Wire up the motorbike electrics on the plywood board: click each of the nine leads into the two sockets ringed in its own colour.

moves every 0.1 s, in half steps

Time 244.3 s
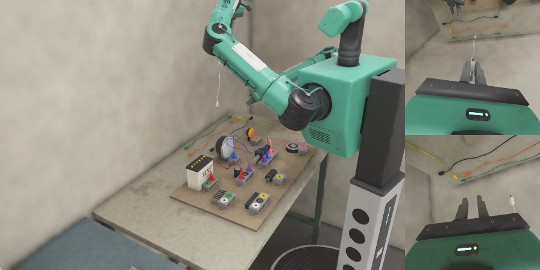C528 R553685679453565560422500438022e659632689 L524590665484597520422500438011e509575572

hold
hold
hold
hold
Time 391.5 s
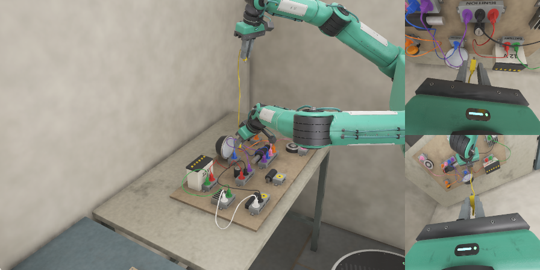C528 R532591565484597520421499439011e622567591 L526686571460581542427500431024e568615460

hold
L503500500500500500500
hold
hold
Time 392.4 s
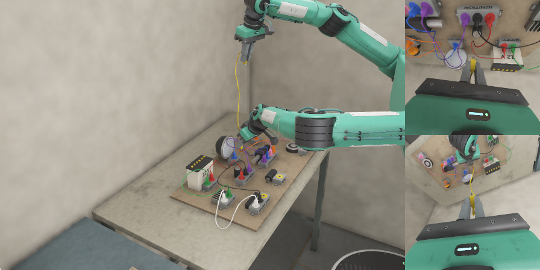C528 R532595563483596521423501436011e622567592 L528686566460581543427500432011e569615455

R499564473505482506500 L536494423501506502500e517488422
R498574471506480508500 L541494414501506502500
R496578470506478508500e489518512 L544494411500506500500
R497582467505476506500e485520507 L543494409500506500500
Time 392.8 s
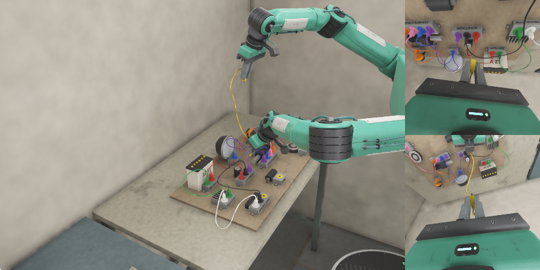C528 R531608557476594523431500427011e621570597 L534685551460580545425500434011e573613436

R497582467505478506500 L543498409500506500500
R496580470505478509500 L542514415500504500500
R496576470505478509500 L539532420501504502500
R497564474503482507500 L529558441
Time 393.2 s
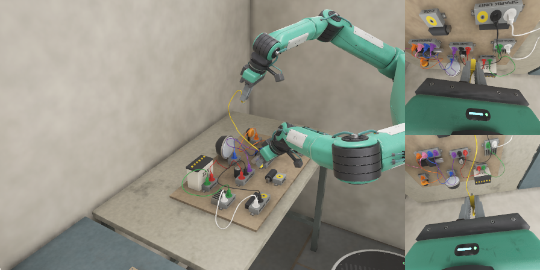C528 R529627550467592523445501417011e618574598 L542687531462579547422500437011e582616417

R498554478502484506500 L520578461500502500500e513536477
R499540486501488504500 L512582483
R501526494500492503500 L506572495
R503512498 L504552502
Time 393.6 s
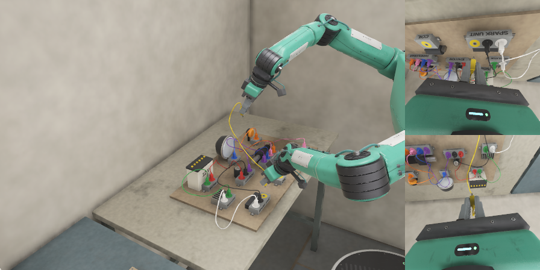C528 R528638545462590520454500411011e616577599 L545705524462579548421500438011e584624414

L504530502
L504514502
L503504500
hold
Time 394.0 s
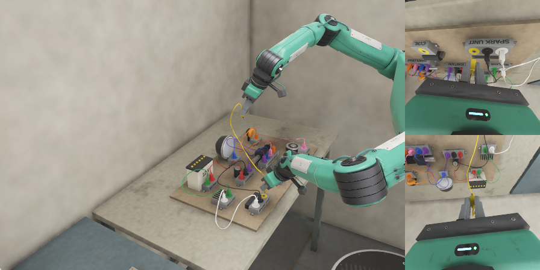C528 R528638545461590520454500411011e616578599 L545709524462579548421500438011e583627415

hold
hold
hold
L503510500
L503522500
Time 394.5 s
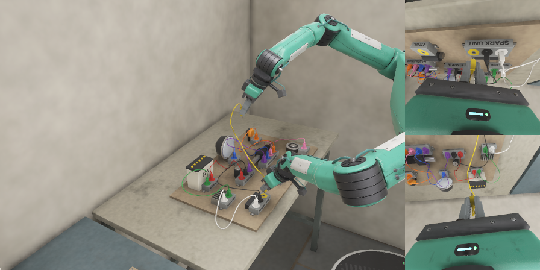C528 R528638545461590520454500411011e616578599 L545711523462579548421500438011e583628415

L499524508
L494520515
L496516511
L501514502
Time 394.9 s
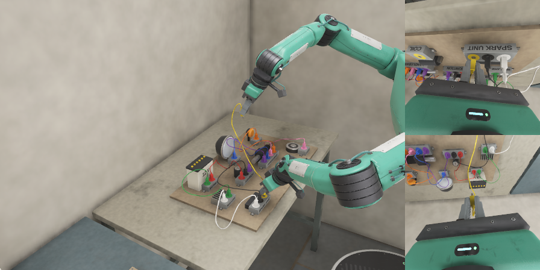C528 R528638545461590520454500411011e616578599 L545715525462579548421500438011e582630417

L501512502
hold
hold
L501520502
